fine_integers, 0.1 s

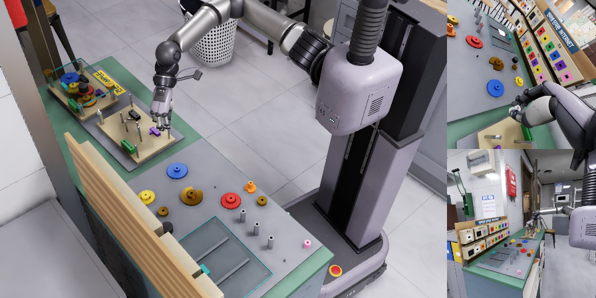R 492 -252 119, 0 0 -100, 73 68 0, 4, tips 13 29 104, 20 45 106, 5 48 105, -8 35 48. Base. Camera 845 648 1054, -35 -58 -74, -85 52 0
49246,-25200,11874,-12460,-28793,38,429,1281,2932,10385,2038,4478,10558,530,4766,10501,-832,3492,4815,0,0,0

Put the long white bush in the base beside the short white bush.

52792,-31291,11896,-12112,-29026,45,0,1350,3828,10075,1837,3990,10368,505,4291,10299,-829,3477,4820,-3,-9,0
